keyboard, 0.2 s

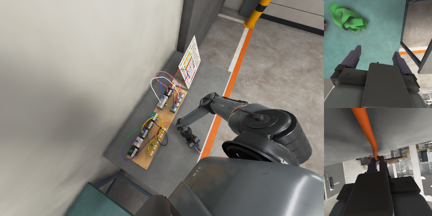R 296 944 3, 54 58 -61, 75 0 66, 13. L -448 752 -496, 0 100 0, 71 0 71, 94. Base. Head -45 68. Camera 975, 0 93 37, 100 0 0

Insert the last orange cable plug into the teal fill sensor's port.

R> a3 r39 w2 i1 q1 j5 x13
